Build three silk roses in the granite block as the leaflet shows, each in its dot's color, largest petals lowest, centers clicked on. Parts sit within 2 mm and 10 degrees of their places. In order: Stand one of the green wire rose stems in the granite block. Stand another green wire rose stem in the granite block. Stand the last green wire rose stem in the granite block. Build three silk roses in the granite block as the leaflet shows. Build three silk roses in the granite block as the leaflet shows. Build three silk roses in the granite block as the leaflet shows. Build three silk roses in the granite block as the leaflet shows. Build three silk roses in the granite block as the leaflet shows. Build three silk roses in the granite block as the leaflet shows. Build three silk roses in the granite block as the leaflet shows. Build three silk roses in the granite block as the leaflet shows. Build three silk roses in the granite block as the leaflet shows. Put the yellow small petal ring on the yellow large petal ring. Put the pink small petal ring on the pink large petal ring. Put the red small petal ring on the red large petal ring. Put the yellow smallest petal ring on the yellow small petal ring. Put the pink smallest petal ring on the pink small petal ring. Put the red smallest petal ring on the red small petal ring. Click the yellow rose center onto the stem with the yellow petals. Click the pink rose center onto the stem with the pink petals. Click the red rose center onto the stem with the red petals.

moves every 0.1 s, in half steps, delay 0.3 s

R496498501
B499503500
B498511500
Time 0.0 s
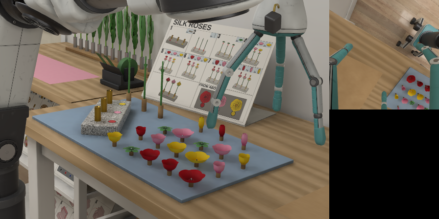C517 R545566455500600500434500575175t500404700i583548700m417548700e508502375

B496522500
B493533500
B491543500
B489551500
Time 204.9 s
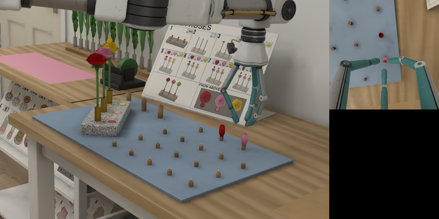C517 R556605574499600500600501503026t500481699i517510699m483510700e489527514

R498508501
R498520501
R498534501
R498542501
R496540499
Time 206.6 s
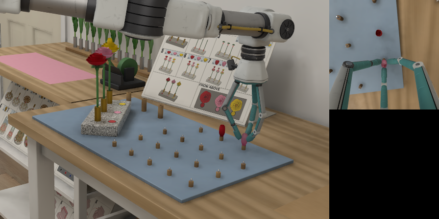C517 R557616574500600500600500503017t500486699i513508699m487507700e488531516

Rt500518492i477486489m524486488
Rt500519492i476486488m524486488
Rt500518493
Ri476486488m524486488
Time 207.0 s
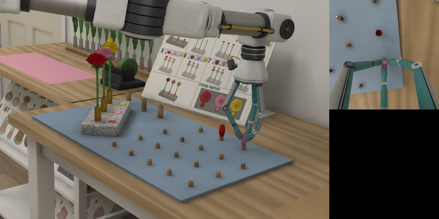C517 R557616574500600500600500503011t500489699i511506699m490506699e488531516

hold
hold
R496486499
R494474500
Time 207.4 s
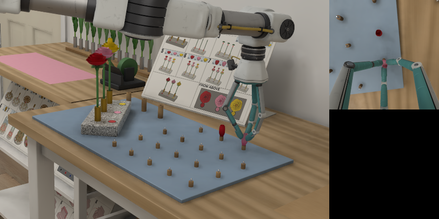C517 R557616574500600500600500503009t500490698i510506699m491505699e488531516

R483454505
R468438510
R443424520
R420416527
R402416535
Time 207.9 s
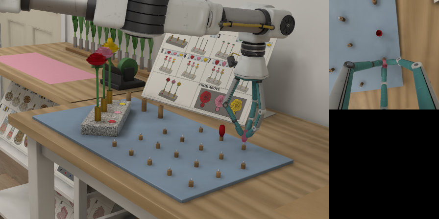C517 R556612574500600500600500503009t500490698i510506699m491505699e489530515

R395418539t500516494i475487488m525487488
R389424541
R387428541
R385434542
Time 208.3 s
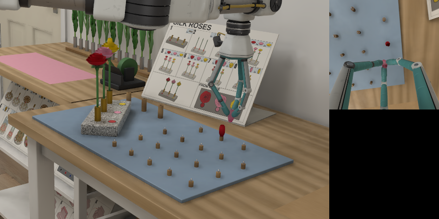C517 R545599579501600500600499503009t500490698i510506699m491505699e490524507

R385436542e501476502
R384438544
R382440545
R382442545
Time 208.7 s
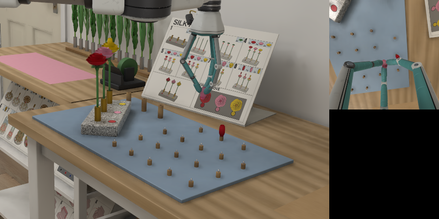C517 R527587586501600500600499503009t500490698i510506699m491505699e490520504

R382442545
R383446547
R381446547
R379448550
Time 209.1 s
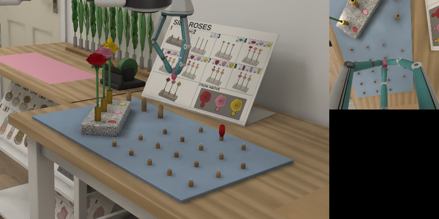C517 R509579592501600500600499503009t500490698i510506699m491505699e490516507

R381452549
R384460551
R392466550
R413478544
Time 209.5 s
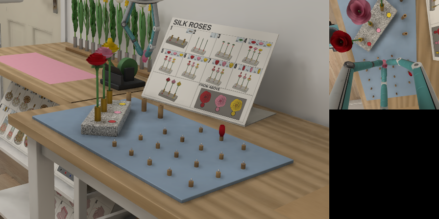C517 R487568601501600500600499503009t500490698i510506699m491505699e489513515

R435486535
R462494520
hold
hold
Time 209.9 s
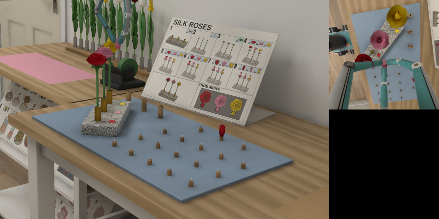C517 R469563610501600500600499503009t500490698i510506699m491505699e487510526

hold
R491498511t500515495i474487488m526488488
R486498523
R479498534
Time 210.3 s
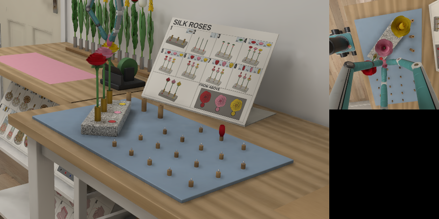C517 R465562613500600500600500503009t500490698i510506699m491505699e486509529

R476500537e489490533
R478504532e491494526
R482510524
R490516514
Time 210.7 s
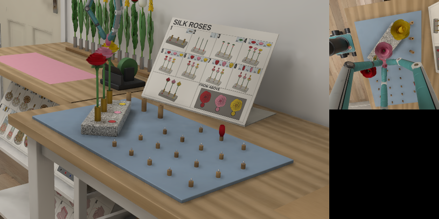C517 R463562615500600500600500503009t500490698i510506699m491505699e486509532

R494518506
R496516501
R496516499
R496516499
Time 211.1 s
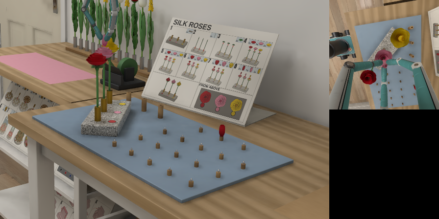C517 R461564620500600500600500503009t500490698i510506699m491505699e484509537

R496516501
R498510501
hold
hold
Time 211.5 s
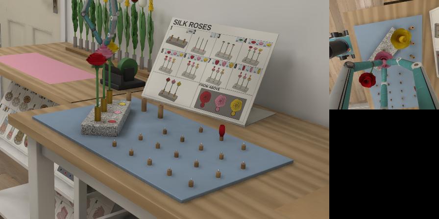C517 R460567620500600500600500503009t500490698i510506699m491505699e484510537

hold
R496500499
R493502498
R493504498
R495508497
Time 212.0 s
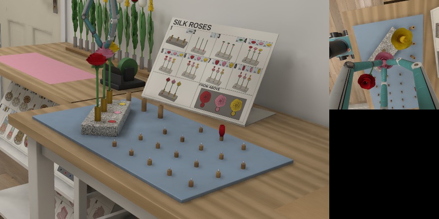C517 R461569620500600500600500503009t500490698i510506699m491505699e484511536

R497512499
R498514501
R498518501
R498520501
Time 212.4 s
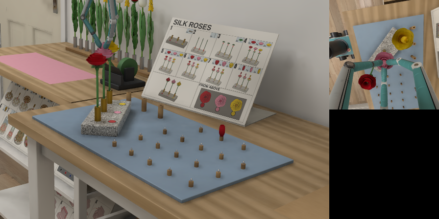C517 R460569620500600500600500503009t500490698i510506699m491505699e485511536

hold
Rt500518493i477486489m524486489
R500512500
R501506497
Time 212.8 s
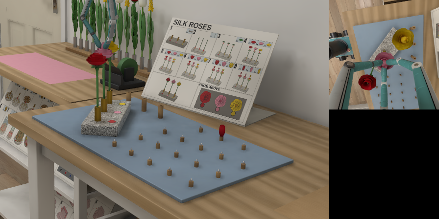C517 R460569620500600500600500503009t500490698i510506698m491505698e485512536

R501498496
R502494493
R500494494
hold
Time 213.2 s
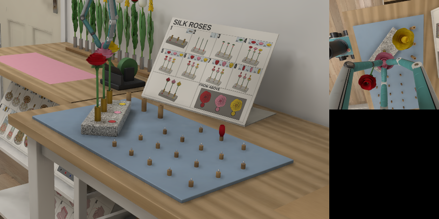C517 R460569620500600500600500503009t500490698i510506698m491505698e485512536

hold
hold
Rt500513495i482490492m519490492
Rt500504499i494497498m506496498
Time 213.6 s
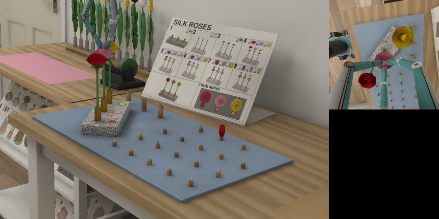C517 R461569619500600500600500503009t500490698i510506698m491505699e485511535

Rt500499500i501500500m499500500
Rt500499500i501500500m499501500
Rt500498500i501501500m499501500
Rt500498500i502501500m499501500
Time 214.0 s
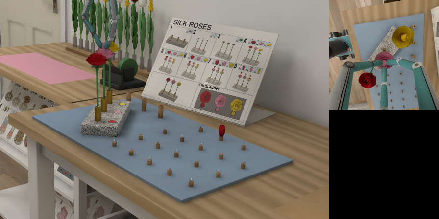C517 R461569619500600500600500503011t500489698i511507699m490505699e485511535

Rt500494500i505503500m494503500
Rt500493501i505503500m494504500
Rm495503500
Rt500497501i502501501
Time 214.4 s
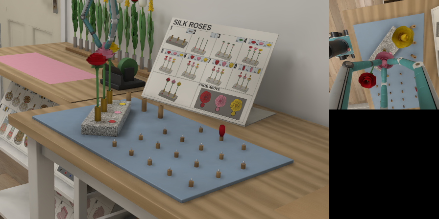C517 R461569619500600500600500503016t500486698i513508699m488507699e485511535

hold
Rt500499500
R496496501t500503500i498499500m502499500
Rt500508500i493496500m507496500
Rt500501500i497498499m502499500
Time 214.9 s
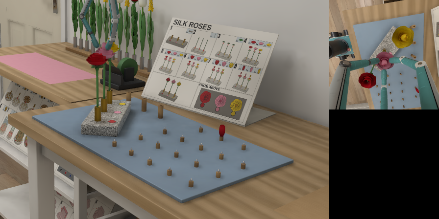C517 R461569619500600500600500503029t500479699i519511700m482510699e485511535

Rt500508497i489493496m511494496
R498498501t500504500i497498500m503499500
Rt500503501i498499501m502499501
Rt500501500i496498499m503498499
Rt500508496i486492494m514491494
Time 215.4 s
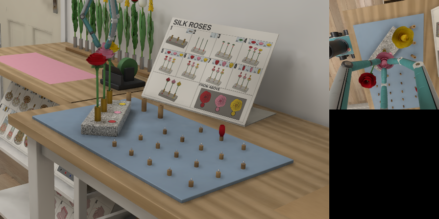C517 R460569619500600500600500503016t500485699i512507698m488507698e485511535

Rt500516493i477487489m522487489
Rt500516493i478488489m522488489
hold
Rm521489490
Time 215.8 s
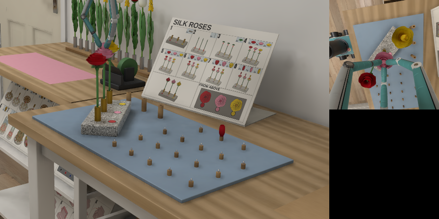C517 R461569619500600500600500503009t500488698i509505698m491505698e485511535

hold
hold
R497500499
R497504499
R497506499
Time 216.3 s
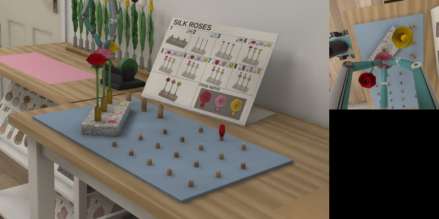C517 R461569619500600500600500503008t500489697i509505698m491505697e485511535

R498510501
R498514501
R498516501
R498520501
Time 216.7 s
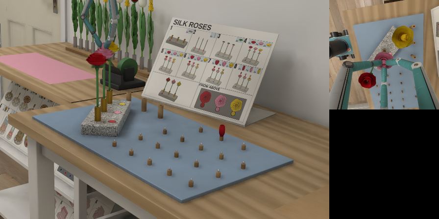C517 R461569619500600500600500503008t500489697i509505698m491505697e485511535

R498522501
hold
hold
R500512500
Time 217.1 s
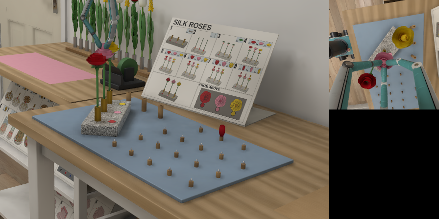C517 R461569619500600500600500503008t500489697i509505697m492505697e485512535

R500504500
R500498500
R497494499
R496494499
hold
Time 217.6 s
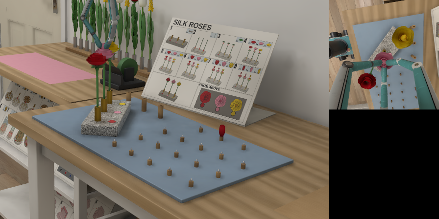C517 R461569619500600500600500503008t500489697i509505697m492505697e485512535

Rt500509497i487492495m513493495
hold
Rm513492495
Ri486492494
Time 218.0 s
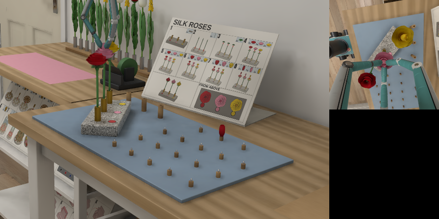C517 R461569619500600500600500503008t500489697i509505697m492505697e485511535

Rt500505499i493496498m507496498
Rt500501500i500500501m501500500
Rt500499500i501500500m500501500
Rt500499499i501501499m499501499
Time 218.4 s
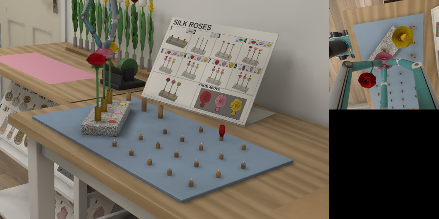C517 R461569619500600500600500503009t500488697i509505697m491505697e485511535

Rt500498499i501501499m498501499
Rt500498500i501501500
Ri502501500m498501500
Rt500498501i504502501m496502501
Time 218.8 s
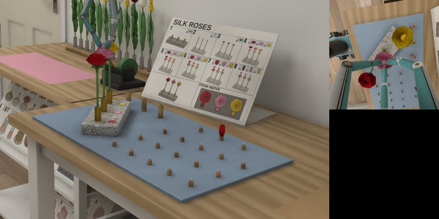C517 R461569619500600500600500503013t500487697i511507698m490507697e485511535

Rt500497502m496502502
Rt500496502i503502502m496502502
Ri502501501
hold
Rt500499500
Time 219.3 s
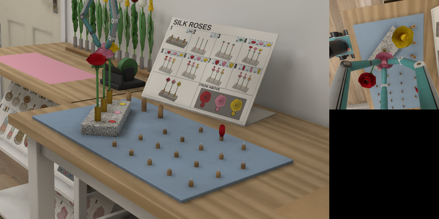C517 R461569619500600500600500503021t500483698i515509698m485509698e485511535

Rm499500500
R498494501
R500480500
R506464498
R530448489
R558446478
R588462467
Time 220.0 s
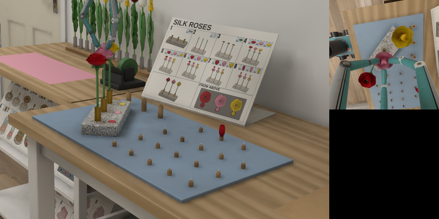C517 R461568619500600500600500503026t500480699i517510699m483510699e485511535

R607486461
R615510458
R615530458
R613544459
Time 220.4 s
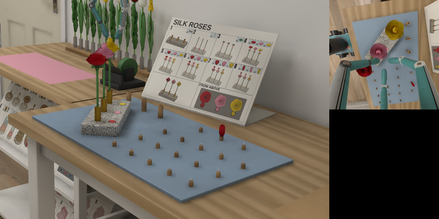C517 R469560616500600500600500503026t500480699i517510699m483510699e486507531

R611552459
R607560459
R605564459
R603568462
